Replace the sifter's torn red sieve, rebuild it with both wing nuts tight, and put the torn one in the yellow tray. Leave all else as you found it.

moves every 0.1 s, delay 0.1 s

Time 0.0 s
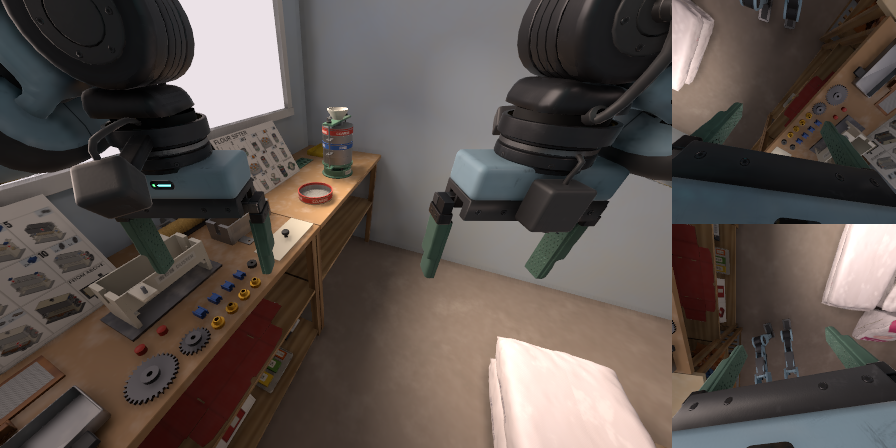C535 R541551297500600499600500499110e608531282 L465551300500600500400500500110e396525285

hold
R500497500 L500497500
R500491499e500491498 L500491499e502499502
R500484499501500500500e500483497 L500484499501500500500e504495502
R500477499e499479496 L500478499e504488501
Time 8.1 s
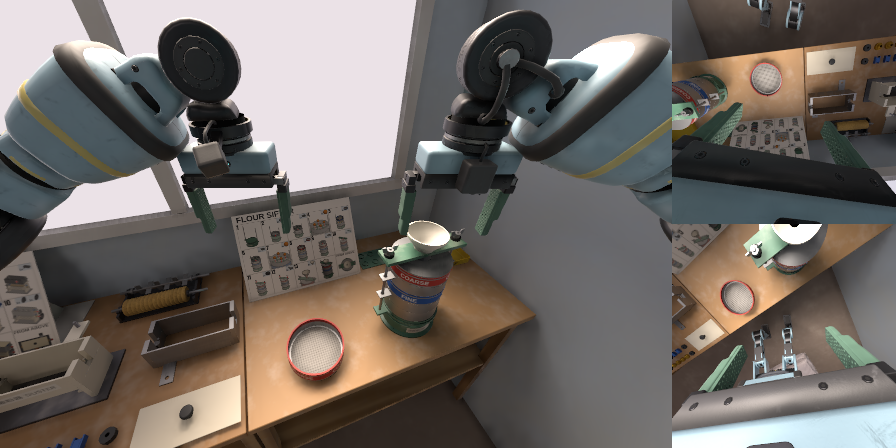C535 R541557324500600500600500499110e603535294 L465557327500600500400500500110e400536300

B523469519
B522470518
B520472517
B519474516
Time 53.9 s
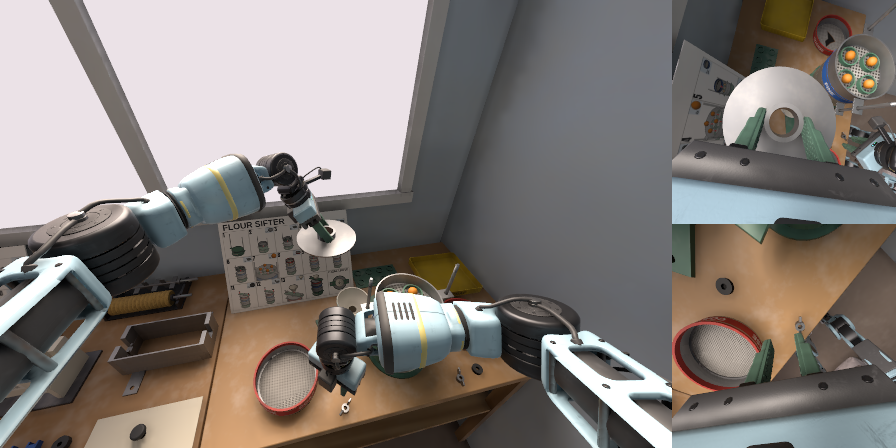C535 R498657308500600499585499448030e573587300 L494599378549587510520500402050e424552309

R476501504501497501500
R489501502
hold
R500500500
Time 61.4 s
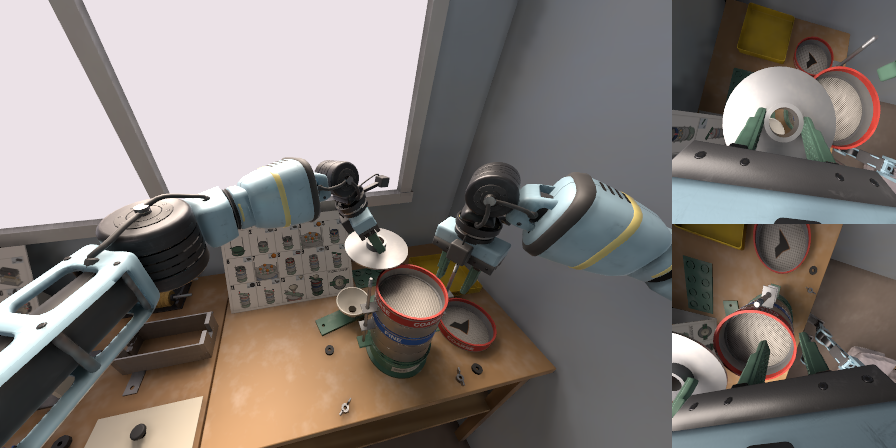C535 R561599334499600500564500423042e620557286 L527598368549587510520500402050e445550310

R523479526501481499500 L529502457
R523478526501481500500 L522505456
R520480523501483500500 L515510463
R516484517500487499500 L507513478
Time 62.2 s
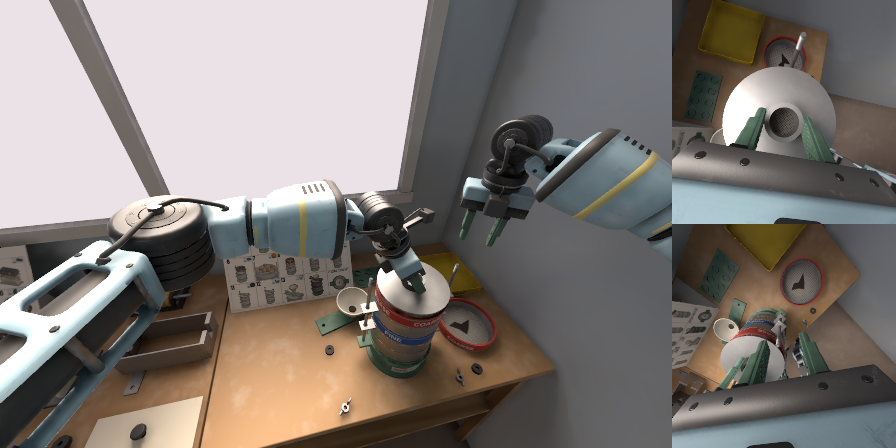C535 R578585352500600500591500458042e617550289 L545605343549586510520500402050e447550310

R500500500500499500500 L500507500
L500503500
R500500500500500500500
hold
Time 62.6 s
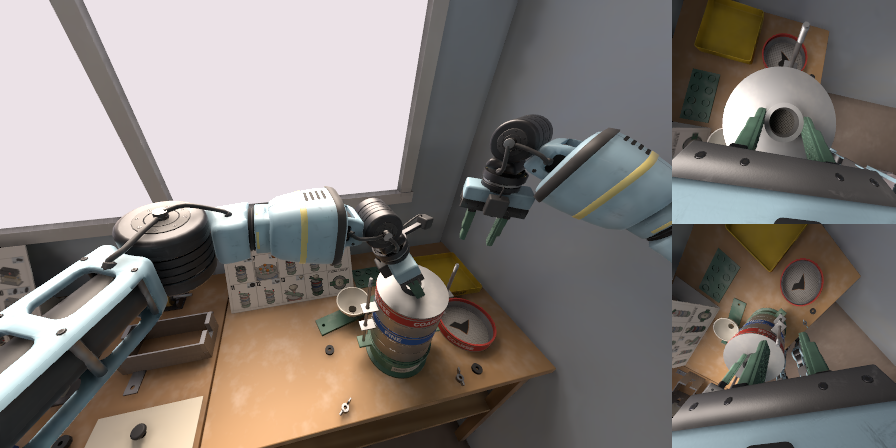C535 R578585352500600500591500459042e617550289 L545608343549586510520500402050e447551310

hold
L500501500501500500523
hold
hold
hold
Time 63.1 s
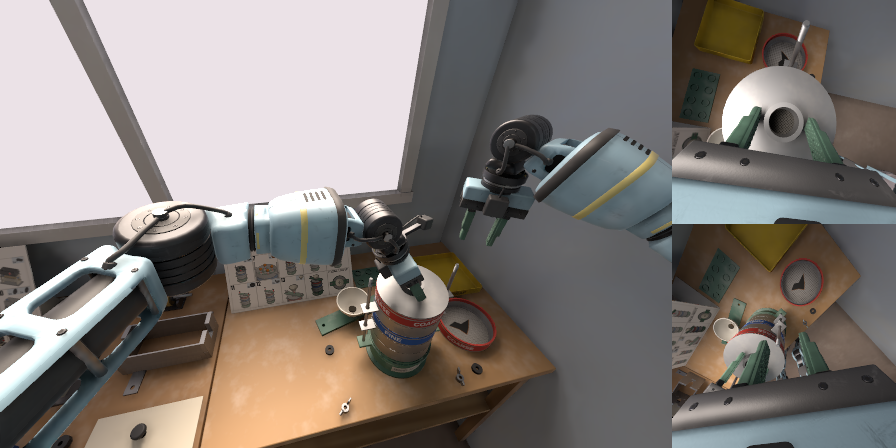C535 R578585352500600500591500459042e617550289 L545609343549586510520500402062e447551310

L500494501
L500483501
L494475505500499500504
L485476512500497498500
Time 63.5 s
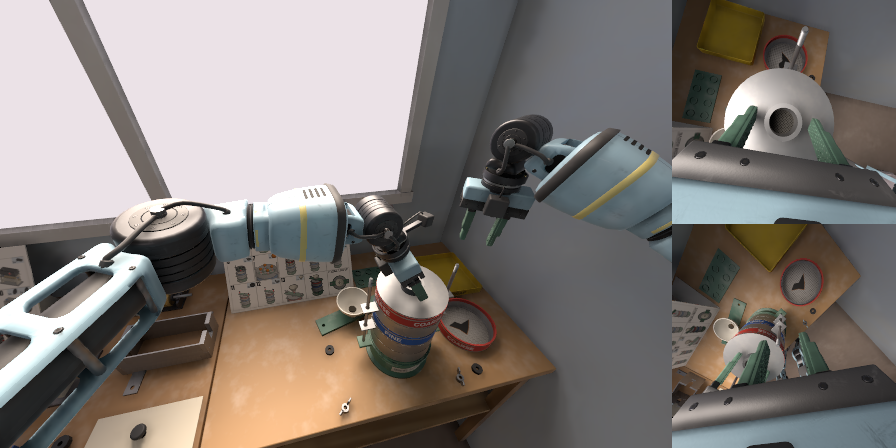C535 R578584352500600500591500459042e617550289 L545606343549586511520501402073e446550310

L473482522501495497500
L462492529501494496500
L455501531501494496500
L454512528501494496500
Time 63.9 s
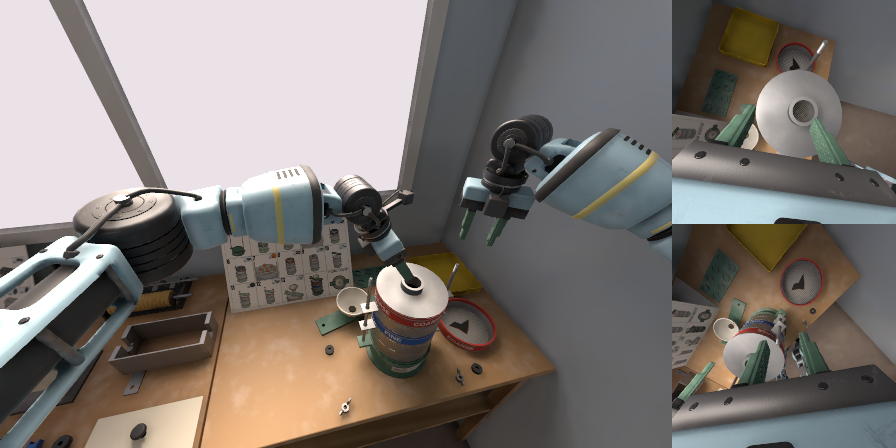C535 R578585352500600500591500459042e617550289 L534598351552584515527501404077e437547310

L457523522501494497500e465513496
L461534515501495497500e467517495
L467543508501495497500e472522494
L473549503501495497500
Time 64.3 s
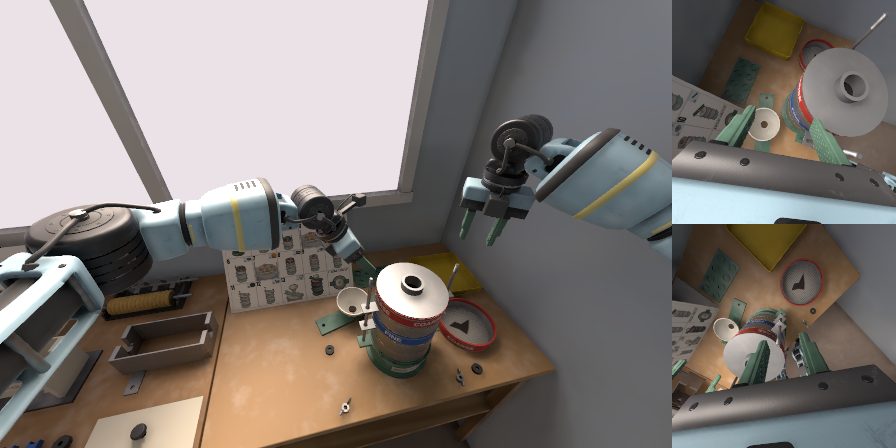C535 R578584352500600500591500459042e617550289 L516607361555581521535501406077e421553309

L479551501502495497500
L483554499501496497500
L486554500501496497500
L488552503501496498500
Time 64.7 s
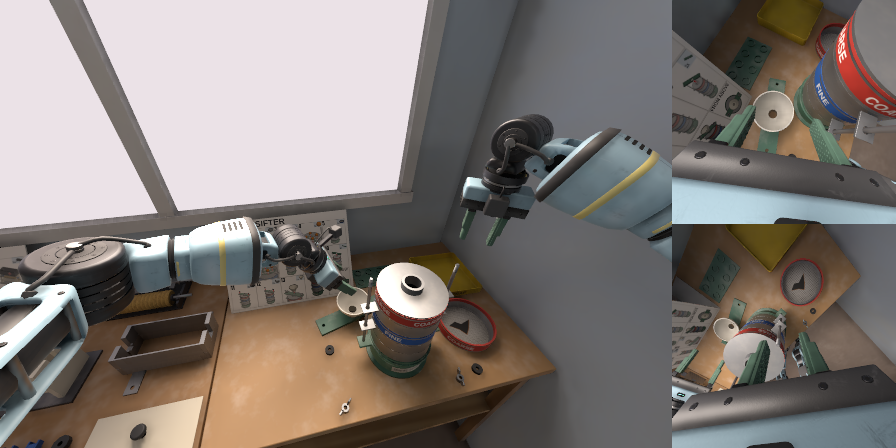C535 R578584352500600500591500459042e617550289 L506629361556578526541501409077e414565306

L490544504501497499500
L493532503501498499500
L496518502
L498508501
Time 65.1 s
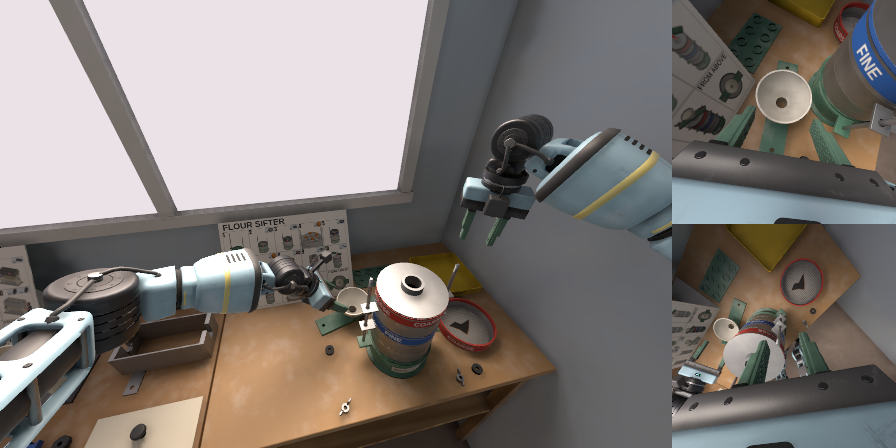C535 R578584352500600500591500459042e617550289 L501648363557577529545501411077e414576303

hold
hold
hold
L498509499
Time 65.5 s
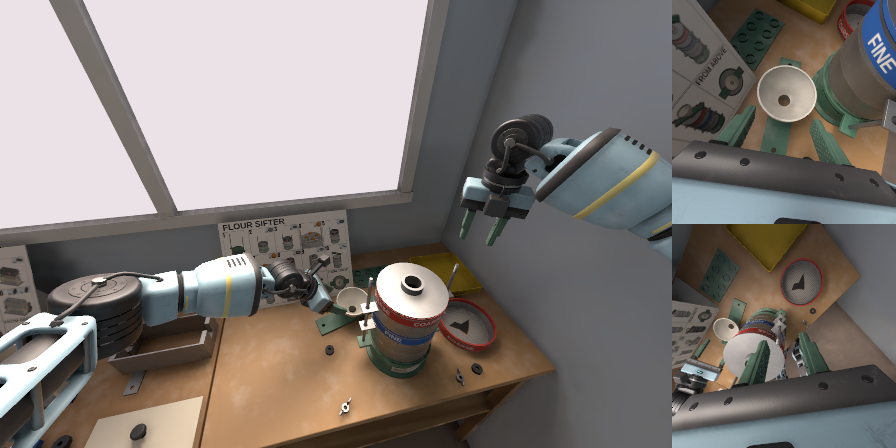C535 R578584352500600500591500459042e617550289 L501650363557577530545501411077e414577303

L497519498
L500531499499500499500
L505537503
L510538505
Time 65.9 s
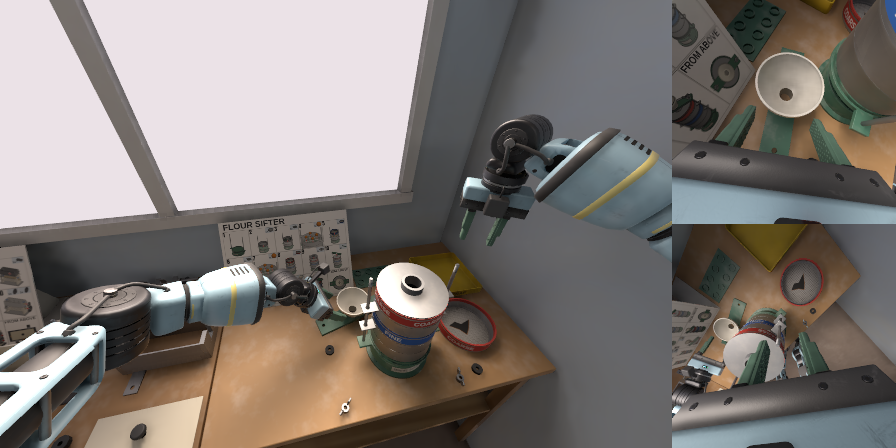C535 R578584352500600500591500459042e617550289 L500657363558576529545500411077e416582302

L515531507
L514522507
L510514505
L506508504
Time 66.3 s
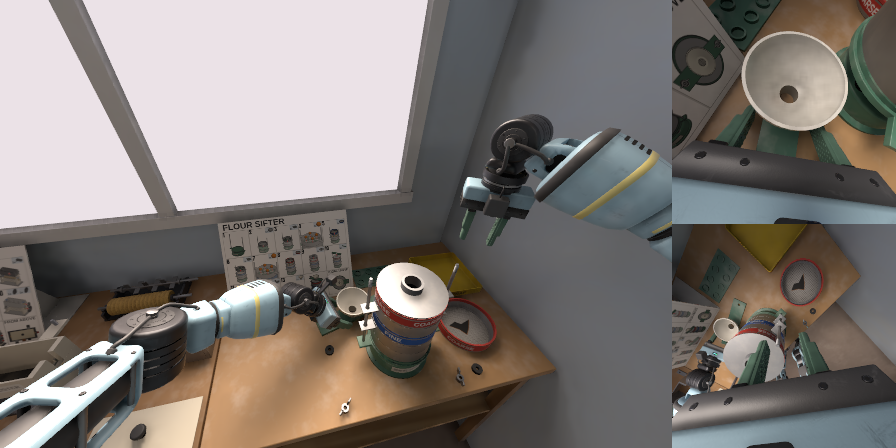C535 R578584352500600500591500459042e617550289 L506671365558576529545500411077e428592299

L504506502
hold
hold
hold
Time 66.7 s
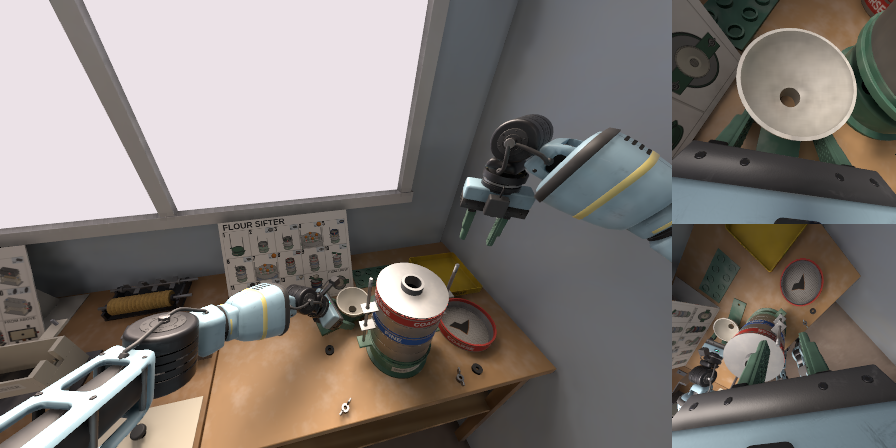C535 R578584352500600500591500459042e617550289 L507673366558576529545500411077e433594298

L499500500500500500460
L500500500500500500460
L500500500500500500460
L500500500500500500460
L500500500500500500490
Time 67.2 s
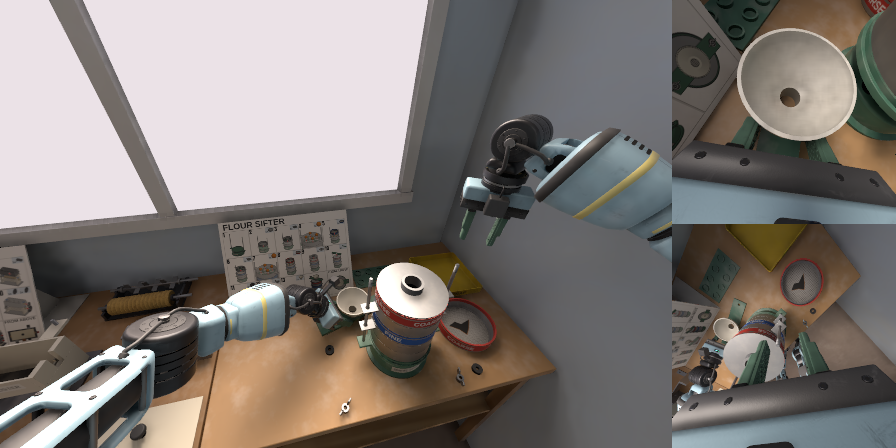C535 R578584352500600500591500459042e617550289 L507673366558576529545500411054e432594298

L500500500500500500490
L500499500500500500490
L500491500
L500481500
L500472503
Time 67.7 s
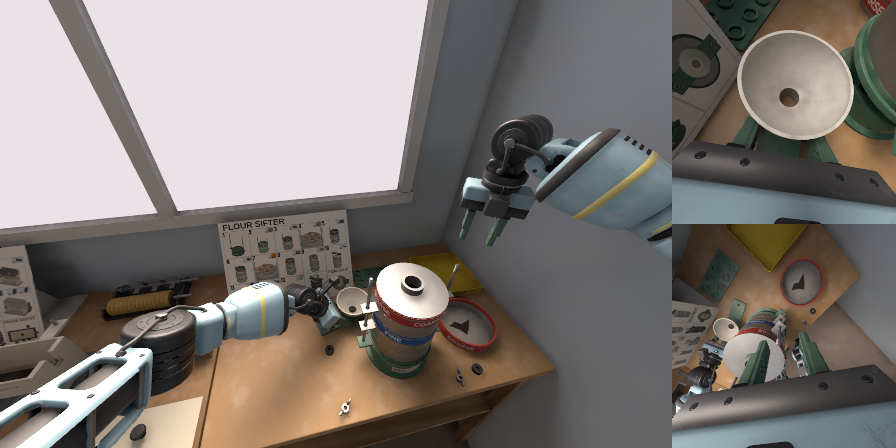C535 R578584352500600500591500459042e617550289 L507671366557577529545500411054e432594298

L499468504500501500500
L500459510500502500500e490475510
L499450515500503499500e491472511
L497445514500503499500
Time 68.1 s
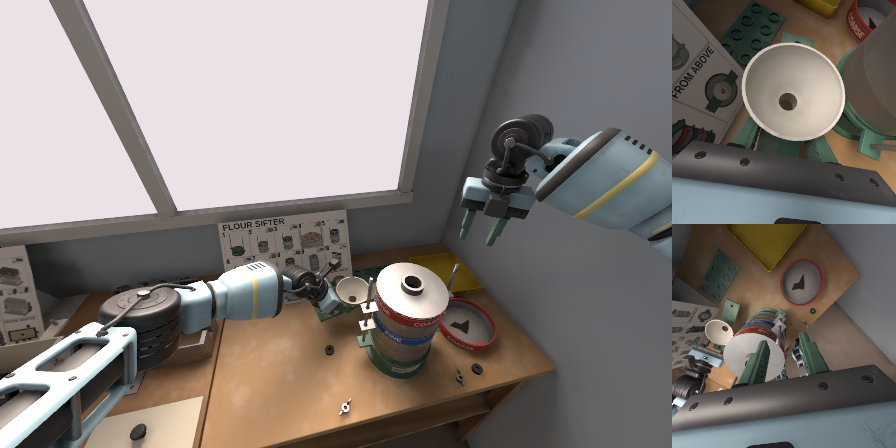C535 R578584352500600500591500459042e617550289 L507656369557577528543500410054e427585302

L495445511500503499500
L494444506500503499500
L493443501500503499500
L492444496501503500500
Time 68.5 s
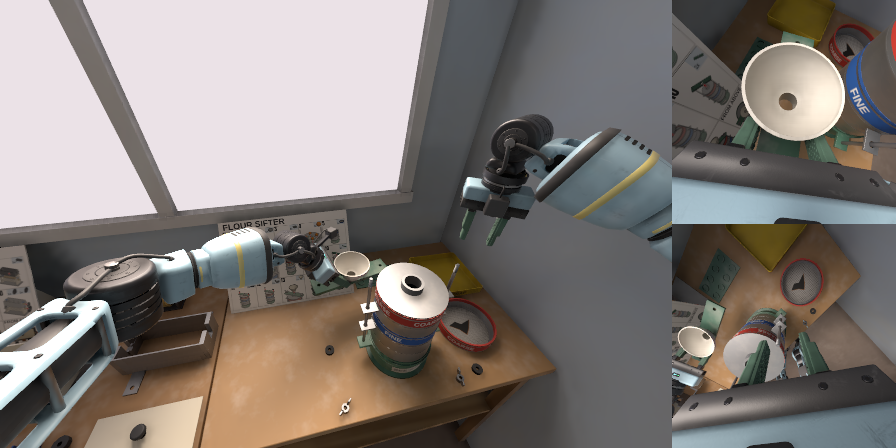C535 R578584352500600500591500459042e617550289 L505632373559577525539500408054e421572306

L492445491500504500500
L492446484500504499500
L494448479500503499500
L497450473500503500500
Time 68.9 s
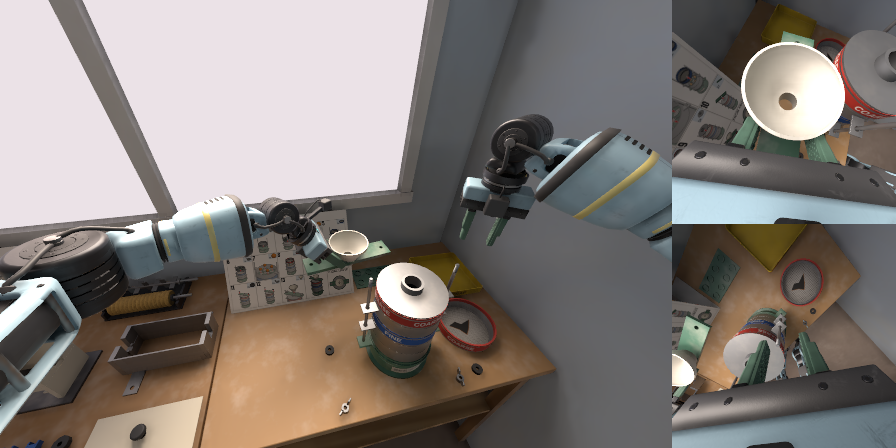C535 R578584352500600500591500459042e617550289 L502609368560577522535500406054e412560306

L502453468500504500500e483471494
L510459463500504499500e488473495
L518465461500504499500
L529476463500503500500
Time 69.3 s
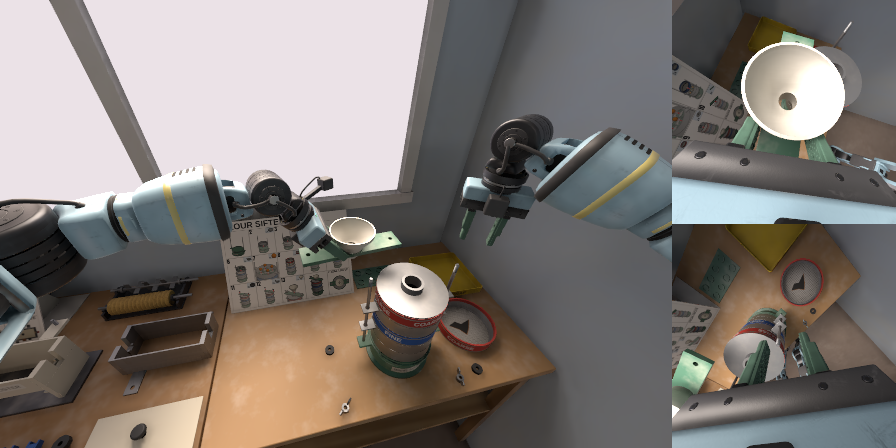C535 R578584352500600500591500459042e617550289 L503592356561577520530500405054e405548304

L540484467500504499500
L549495475500504499500
L552504485500504499500
L550509494500504499500
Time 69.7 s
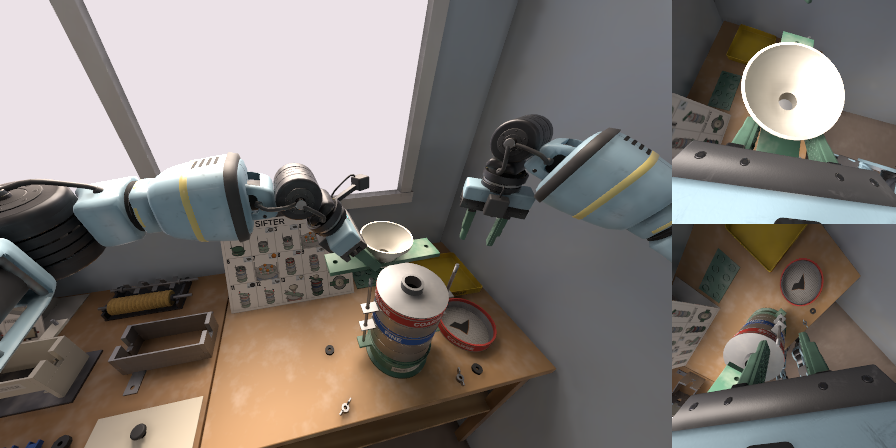C535 R578584352500600500591500459042e617550289 L522586342562577516524500403054e413542306

L543512500500503499500
L528512502
L514510502
L503506502
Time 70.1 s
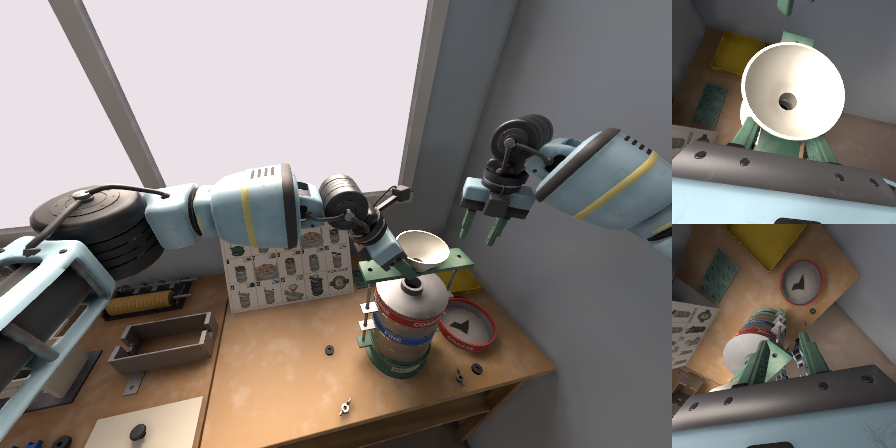C535 R578584352500600500591500459042e617550289 L537590341563577513521500402054e429545310

hold
hold
L500499500
hold
L500501499500501499500e500498500
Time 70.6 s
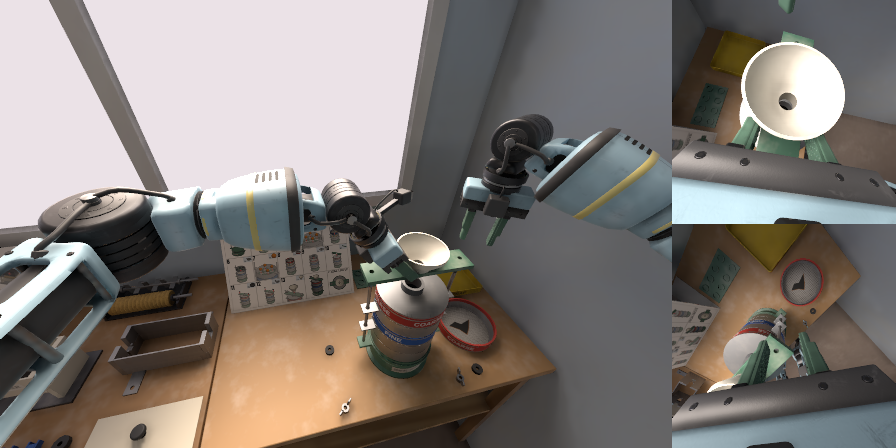C535 R578584352500600500591500459042e617550289 L538592341563577513521500402054e430546310

L499503499
L499504500
L499504500
L500505500
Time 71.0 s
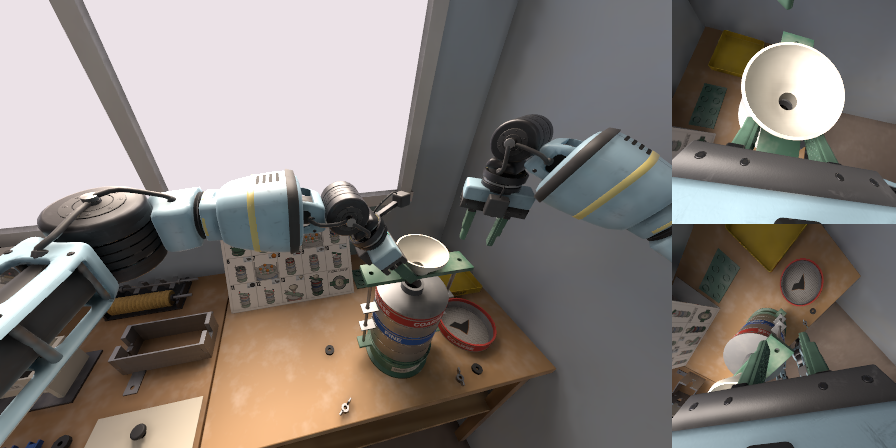C535 R578584352500600500591500459042e617550289 L538593341563576513520500402054e430546310

L500505500
hold
hold
hold
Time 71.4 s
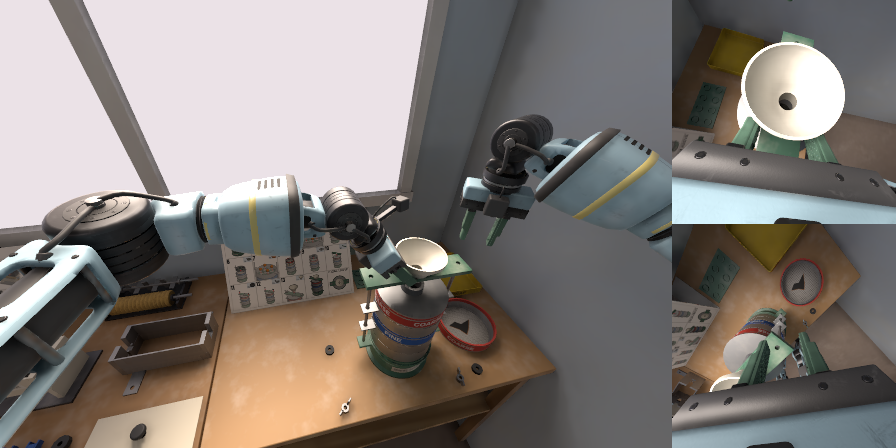C535 R578584352500600500591500459042e617550289 L538596341563576513520500402054e430547310

L500504500
L499509500500500500500
L499512499
L500511499
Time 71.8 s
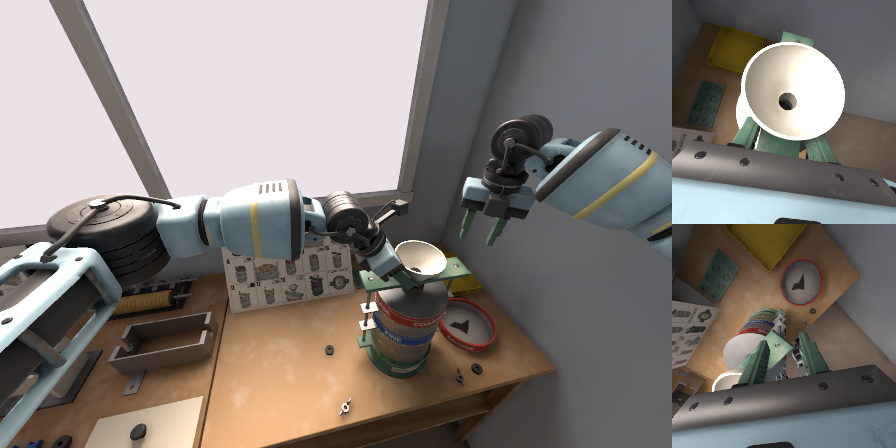C535 R578584352500600500591500459042e617550289 L538599341563577513520500402054e430549310

L500511500
L500510500
L500506500
hold
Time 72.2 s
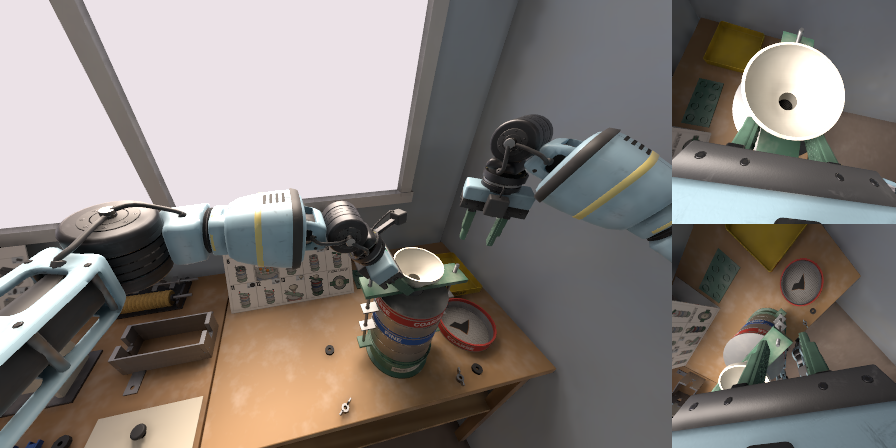C535 R578584352500600500591500459042e617550289 L538603341563577513520500402054e431551310

hold
R506510496 L499500500500500501523
R512522491500499500500
R519533487 L500501499500500500500
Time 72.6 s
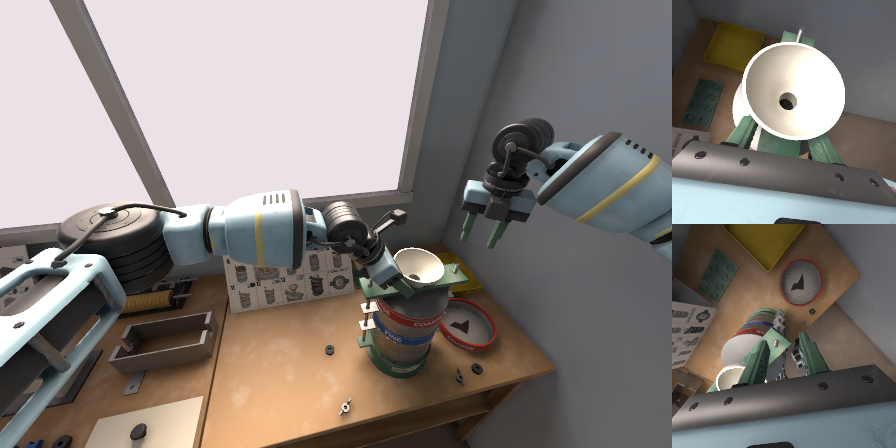C535 R578586351500600500591500459042e618551288 L538603341563577513520500402062e431551310

R522539484500499500500 L500499499
R523543482500498500500 L493491498
R522544481 L485483497500500500466
R521544480500498500500e519511474 L477479496500499502500
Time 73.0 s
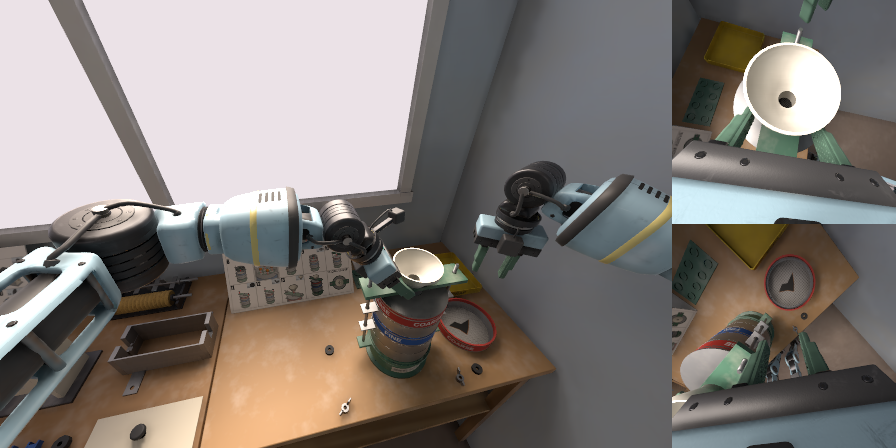C535 R588604344500600500592500461042e626557279 L535601341563577513520500402077e429551310

R518545479e517509475 L471480496499498504500
R514545478500498500500 L460489496497497507500
R509546478 L451503497496496509500
R502548481501498500500 L449518500495495511500
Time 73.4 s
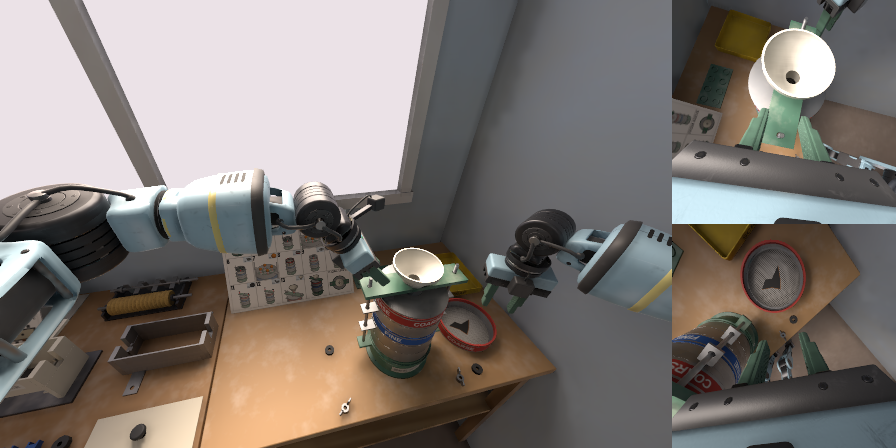C535 R595621335500600500593500463042e633562269 L524595339558580513523499403043e419544308

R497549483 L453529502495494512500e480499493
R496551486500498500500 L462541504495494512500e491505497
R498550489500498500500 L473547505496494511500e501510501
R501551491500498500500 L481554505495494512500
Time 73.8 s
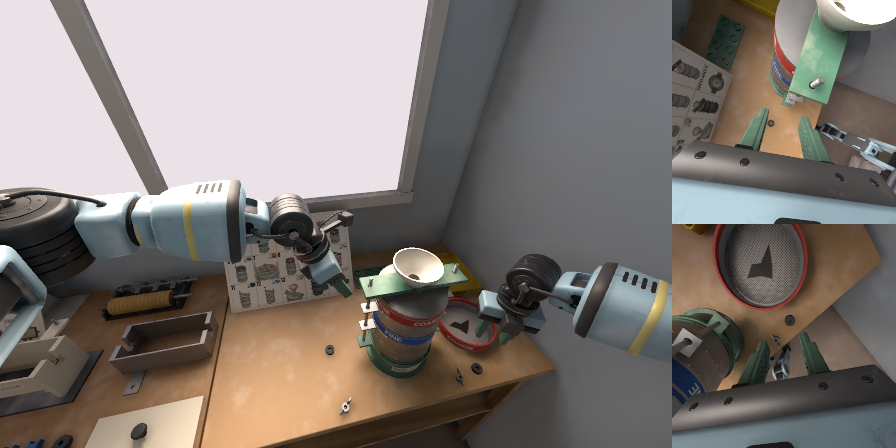C535 R595642328500600501594500466042e635569265 L505606340544589512531497405043e410544306

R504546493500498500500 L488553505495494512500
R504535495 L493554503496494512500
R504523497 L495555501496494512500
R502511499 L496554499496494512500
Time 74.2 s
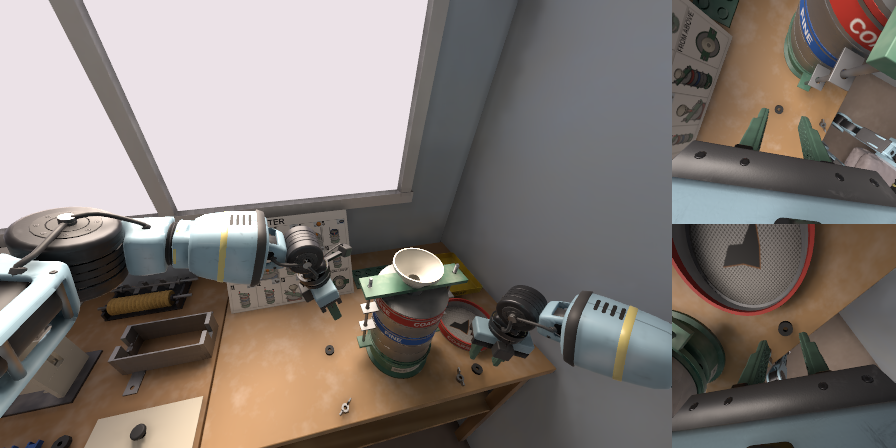C535 R596663324500600500595500468042e633575264 L498632342524597508541497409043e417552308

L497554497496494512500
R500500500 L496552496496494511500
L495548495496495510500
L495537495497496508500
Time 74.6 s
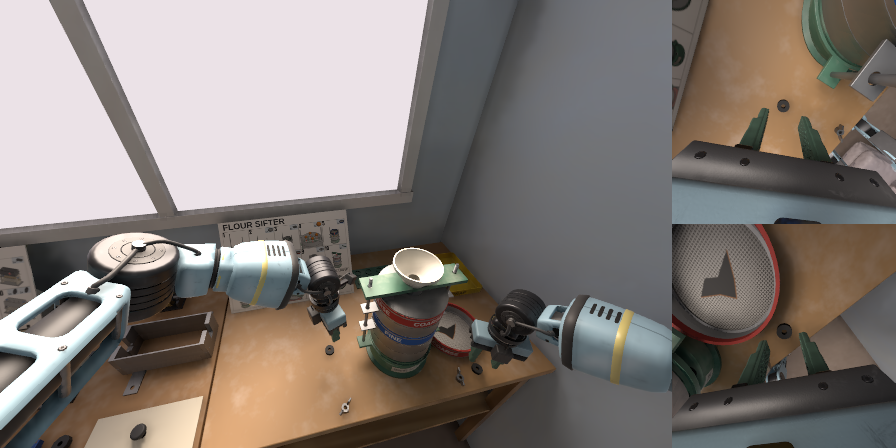C535 R596664324500600500595500468042e632576264 L496655340507600502549499413043e429564309

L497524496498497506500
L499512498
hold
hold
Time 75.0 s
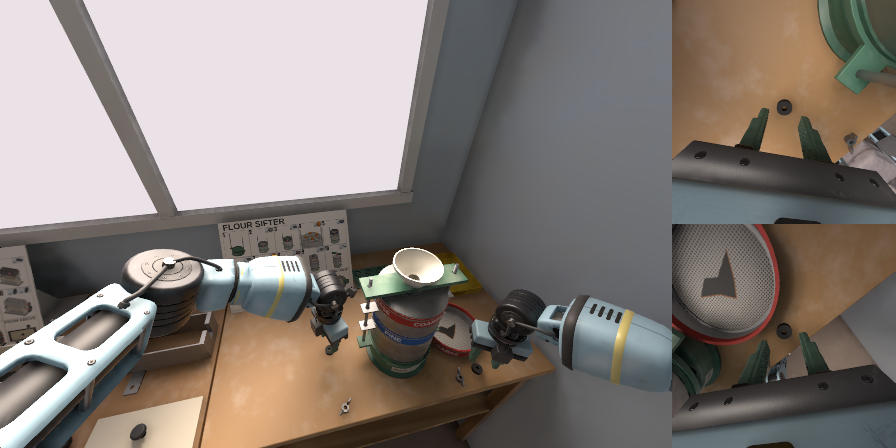C535 R596664324500600500595500468042e632576264 L495664339500600500552500415043e436571308

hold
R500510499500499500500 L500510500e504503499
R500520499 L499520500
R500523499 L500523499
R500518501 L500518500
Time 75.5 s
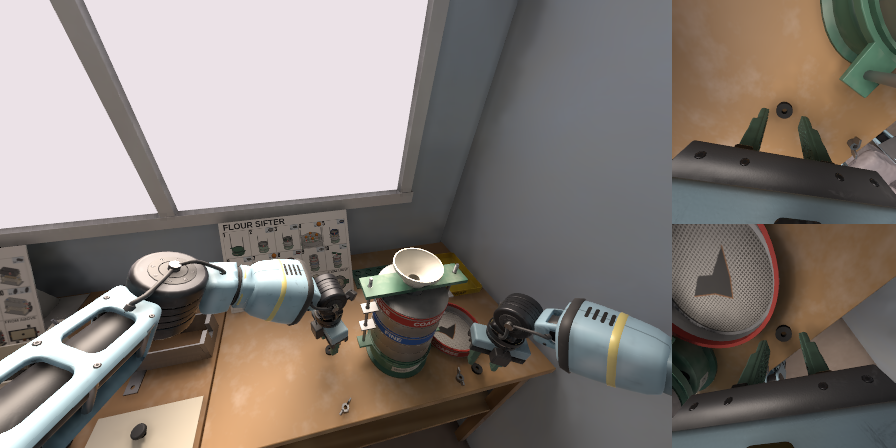C535 R596669324500600500595500469042e631578265 L495668339500600500552500415043e438573307

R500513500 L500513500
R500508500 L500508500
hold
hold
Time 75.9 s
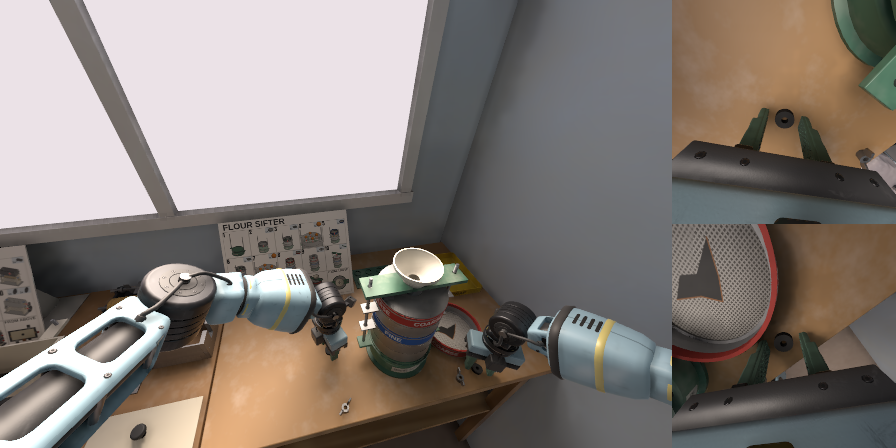C535 R596674324500600500595500469042e629581266 L495674339500600500552500415043e440577306

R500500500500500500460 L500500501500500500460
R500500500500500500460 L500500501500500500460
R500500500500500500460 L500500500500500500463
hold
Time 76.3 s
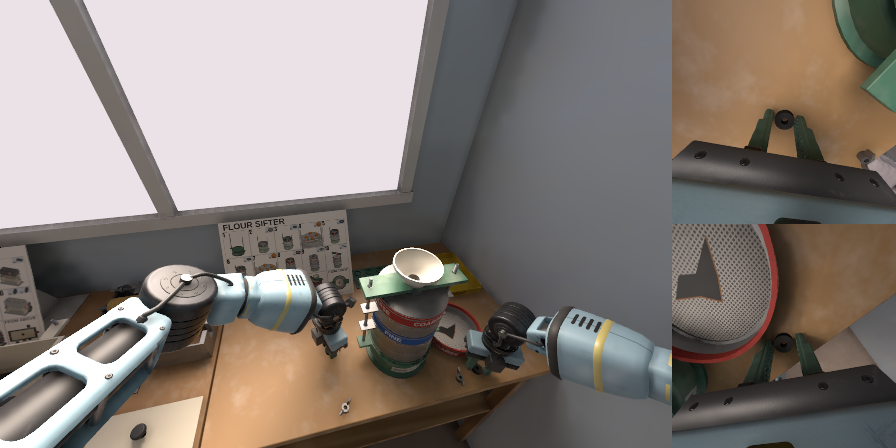C535 R596675324500600500595500469032e629581266 L495675339500600500552500415030e440577306

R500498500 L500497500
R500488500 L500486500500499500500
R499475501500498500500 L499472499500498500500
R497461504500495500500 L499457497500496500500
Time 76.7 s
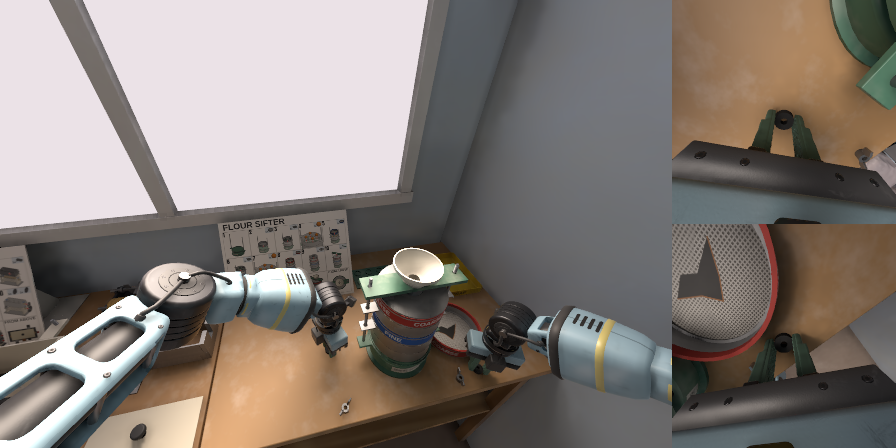C535 R596673324500600500595500469024e630580265 L495672339500600500553500415025e439576306

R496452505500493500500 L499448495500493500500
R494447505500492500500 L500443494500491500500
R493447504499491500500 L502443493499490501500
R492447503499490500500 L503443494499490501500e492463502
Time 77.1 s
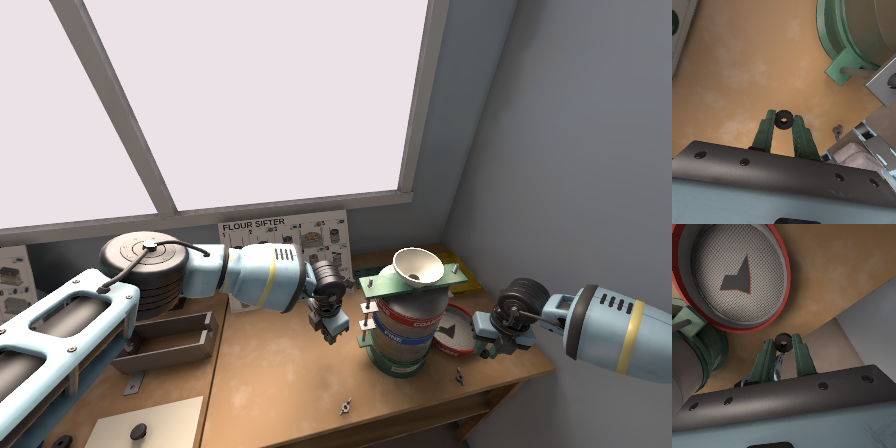C535 R594654326500600501598500478024e634573264 L495651337500600501560501420025e432562310

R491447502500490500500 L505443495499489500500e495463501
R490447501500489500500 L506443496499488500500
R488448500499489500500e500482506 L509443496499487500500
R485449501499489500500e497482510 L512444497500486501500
